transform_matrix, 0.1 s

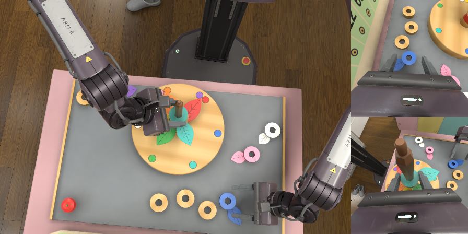R 465 -109 215, -25 63 -74, 93 36 0, 49. L 667 98 73, 7 -67 -74, -99 -11 0, 68. Base. Camera 676 -86 1044, -24 -3 -97, -15 99 0
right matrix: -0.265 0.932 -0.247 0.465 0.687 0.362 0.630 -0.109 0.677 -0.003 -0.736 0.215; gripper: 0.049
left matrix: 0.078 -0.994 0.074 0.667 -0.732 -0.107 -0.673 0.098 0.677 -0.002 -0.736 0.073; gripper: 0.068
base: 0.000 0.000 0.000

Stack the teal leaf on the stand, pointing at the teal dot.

right matrix: -0.266 0.932 -0.245 0.465 0.688 0.362 0.629 -0.109 0.675 -0.001 -0.738 0.204; gripper: 0.040
left matrix: 0.078 -0.994 0.074 0.667 -0.731 -0.108 -0.674 0.099 0.678 -0.002 -0.735 0.074
